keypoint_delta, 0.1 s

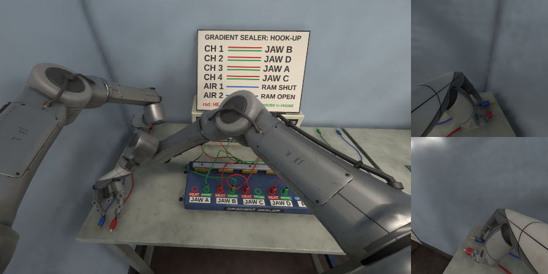R -301 533 247, 4 79 -62, -100 1 -5, 14, tips 15 29 134, 16 73 135, 7 47 80, -11 43 71. L -300 534 705, 3 79 61, 100 0 -4, 15, tips 15 -29 134, 17 -72 136, 7 -47 80, -11 -44 71. Base. Head 0 41. Camera 583, 0 66 75, 100 0 0

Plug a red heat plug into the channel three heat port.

R501501500494501502503500503t500499500i500500500m500501499r500500500 L500501500496499499505499499t500500499i500500500m500500500r500500500 B500500500
